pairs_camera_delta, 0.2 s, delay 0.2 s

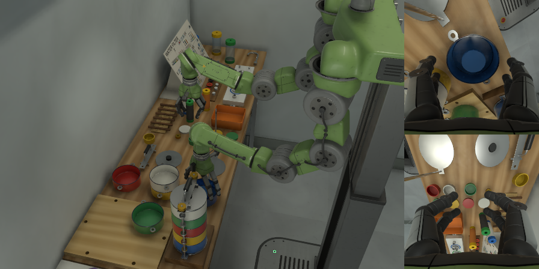R -49 -94 1750, 0 77 63, -97 -14 18, 48, tips 18 -32 146, 18 32 147, -18 32 146, -18 -31 146. L -1 193 1584, 1 77 63, 65 48 -59, 126, tips 19 74 147, 18 -74 147, -18 -74 147, -18 74 147. Base. Camera 1224, -1 -77 -63

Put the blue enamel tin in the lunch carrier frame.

R: position x=+0 y=+0 z=+0 grip=+1 thumb thumb_x=+0 thumb_y=+0 thumb_z=+0 index index_x=+0 index_y=+0 index_z=+0 middle middle_x=+0 middle_y=+0 middle_z=+0 ring ring_x=+0 ring_y=-1 ring_z=+0 | L: position x=+4 y=+18 z=+15 rotation rx=+0.2 ry=-0.7 rz=+0.0 grip=-4 thumb thumb_x=+0 thumb_y=-5 thumb_z=+0 index index_x=+0 index_y=+5 index_z=+0 middle middle_x=+0 middle_y=+5 middle_z=+0 ring ring_x=+0 ring_y=-5 ring_z=+0 | base forward=+0 left=+0 turn_left=+0.0
